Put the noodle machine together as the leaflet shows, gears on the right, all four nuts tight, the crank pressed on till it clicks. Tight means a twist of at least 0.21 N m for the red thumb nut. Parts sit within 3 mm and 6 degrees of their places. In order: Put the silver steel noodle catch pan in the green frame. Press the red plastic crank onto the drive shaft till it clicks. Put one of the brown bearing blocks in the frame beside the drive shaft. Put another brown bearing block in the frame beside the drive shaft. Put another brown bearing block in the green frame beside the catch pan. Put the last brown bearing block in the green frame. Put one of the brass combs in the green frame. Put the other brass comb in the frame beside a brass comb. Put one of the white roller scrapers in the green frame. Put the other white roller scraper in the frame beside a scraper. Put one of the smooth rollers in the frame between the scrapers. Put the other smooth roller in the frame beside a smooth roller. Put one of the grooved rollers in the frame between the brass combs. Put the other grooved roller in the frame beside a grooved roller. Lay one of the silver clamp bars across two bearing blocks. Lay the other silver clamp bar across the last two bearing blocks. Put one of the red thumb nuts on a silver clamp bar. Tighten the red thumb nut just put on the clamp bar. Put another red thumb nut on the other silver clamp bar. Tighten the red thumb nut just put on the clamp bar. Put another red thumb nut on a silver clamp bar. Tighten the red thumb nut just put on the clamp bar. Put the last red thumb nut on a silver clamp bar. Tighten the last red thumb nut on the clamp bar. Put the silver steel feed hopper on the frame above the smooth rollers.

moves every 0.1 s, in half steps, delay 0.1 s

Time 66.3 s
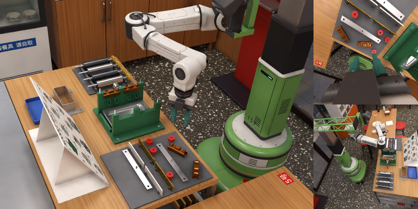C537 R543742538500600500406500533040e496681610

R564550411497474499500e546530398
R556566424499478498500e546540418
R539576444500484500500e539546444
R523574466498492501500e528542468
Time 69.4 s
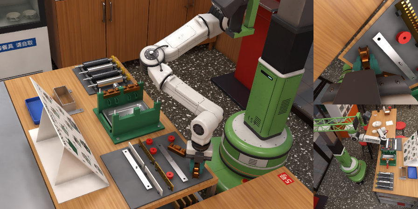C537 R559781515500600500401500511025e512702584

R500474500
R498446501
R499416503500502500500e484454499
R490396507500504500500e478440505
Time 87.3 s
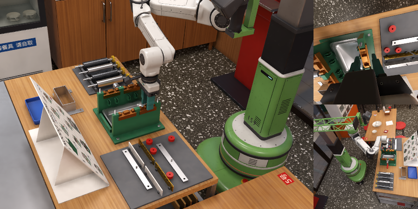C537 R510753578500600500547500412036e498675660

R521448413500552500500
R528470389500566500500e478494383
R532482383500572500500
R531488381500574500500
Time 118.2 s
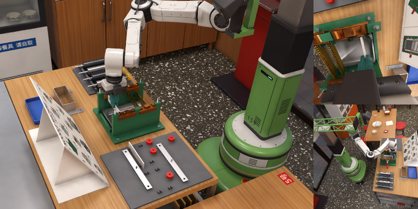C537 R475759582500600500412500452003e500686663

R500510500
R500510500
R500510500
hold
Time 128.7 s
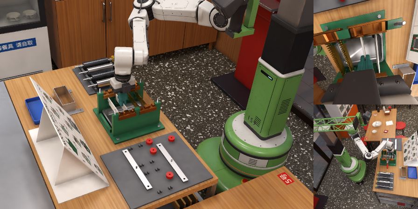C537 R483760586500600500412500452003e502686669

R500510500
R500510500
R501508502
hold
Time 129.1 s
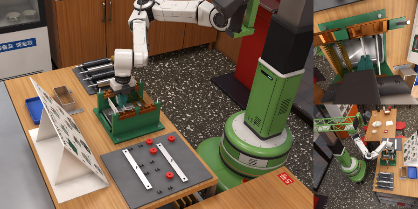C537 R483762586500600500412499452003e503688669

hold
R500500500
hold
hold
hold
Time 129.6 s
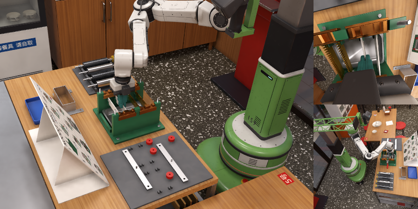C537 R483762586500600500412500452003e503688669

R500500500500500500515
hold
hold
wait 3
R502492499
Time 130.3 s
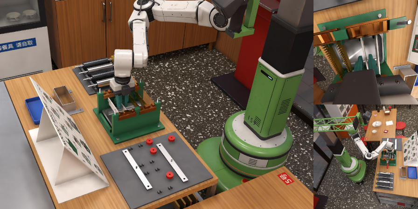C537 R483762586500600500412500452018e503688669

R503474501
R499452507502502499500
R490426521502508499500
R482418543500520500500
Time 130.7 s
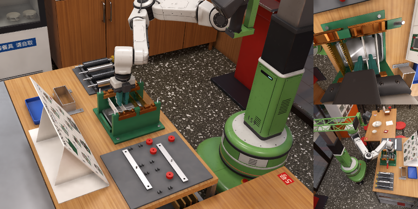C537 R483759587500600500412500452018e502685670

R469432579500538500500e528454564
R457454605500552500500e541468576
R451472619500558500500e549480578
R450482622500558500500e550486571
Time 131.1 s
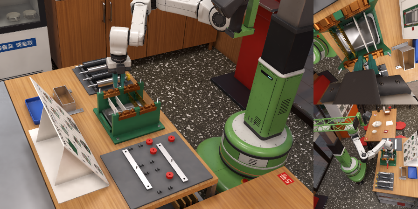C537 R477743602500600500403500476018e508677682

R451490624502558499500e552492566
R452494621502558499500e549498556
R450496622500560500500e544498547
R450502622500560500500e541500540
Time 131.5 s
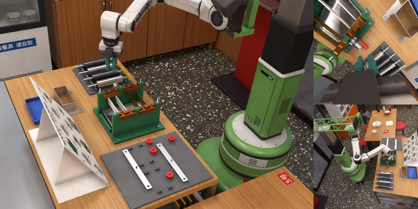C537 R467741628500600500402500518018e519675696

R451506624500558500500e534504532
R452512621502558499500e528508524
R452524621503558501500e520510517
R454534616501556502500
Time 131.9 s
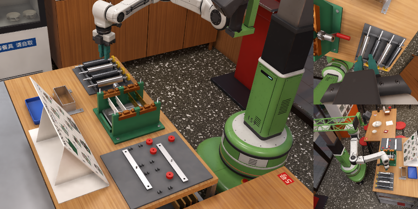C537 R456742654501600500419501558018e526676703

R456550608501552502500
R464564588500542500500
R476572559502528499500
R489570531503514501500e495534489
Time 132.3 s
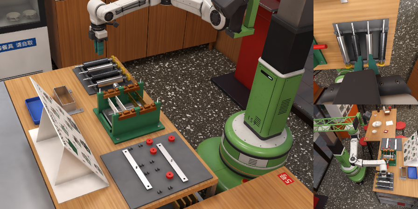C537 R448750674501600500443500582018e528682704

R494556510e498524492
R498538501501500502500
R499522498
R501512497
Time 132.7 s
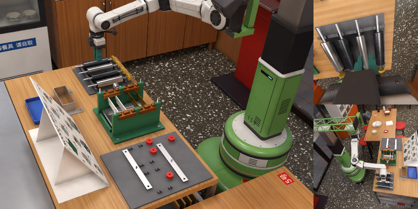C537 R446763680501600501451500587018e527688702

hold
R500500500
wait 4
R500498500500500500527
hold
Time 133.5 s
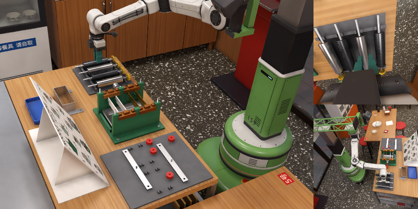C537 R446766680501600501451500587018e527689701

hold
hold
hold
hold
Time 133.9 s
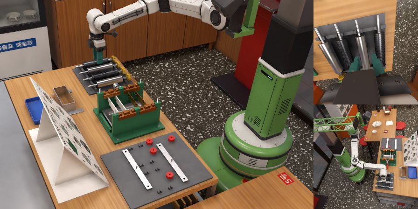C537 R446766680501600501451500587043e527689701

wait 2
R504506498
R508520494498500501500
R511534490
R508546494
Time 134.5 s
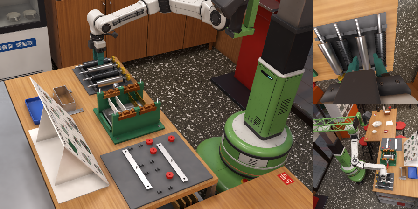C537 R447767680500600500451500587045e528690701

R504548495
R502540499e498518492
R500526500e500506496
hold
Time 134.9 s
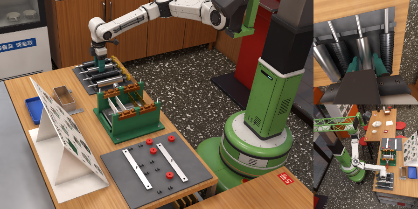C537 R448777679500600500451500587045e528695700

R500502500
hold
hold
R500480500
R496460502
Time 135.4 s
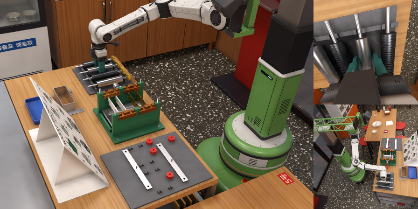C537 R448778679500600500451500587045e528696700

R480442515
R462438526500502500500
R449448537
R447468541500502500500
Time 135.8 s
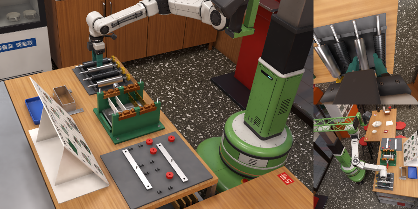C537 R445769681500600500451500587045e526691700

R456490532
R470502520
R486510512
R496510505e497498495
